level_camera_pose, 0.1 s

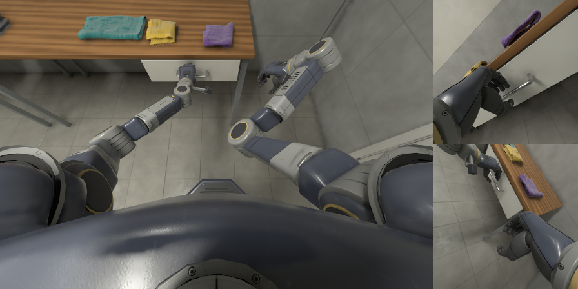R 206 510 451, 0 100 0, -65 0 76, 37, tips 15 21 124, 20 73 125, 4 73 125, -13 73 122, -27 75 109. L -120 611 612, 0 82 57, 0 57 -82, 30, tips 15 -25 124, 21 -69 125, 4 -69 125, -13 -70 122, -27 -72 109. Base. Head 0 69. Camera 1326, 0 93 36, 100 0 0
R551628363500600500435500576037t500500500i500500500m500500500r500500500l500500500 L470653403500582557500557418030t500500500i500500500m500500500r500500500l500500500 B500500500 E500500

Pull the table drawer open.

L470655405500582557500557418030 E500499
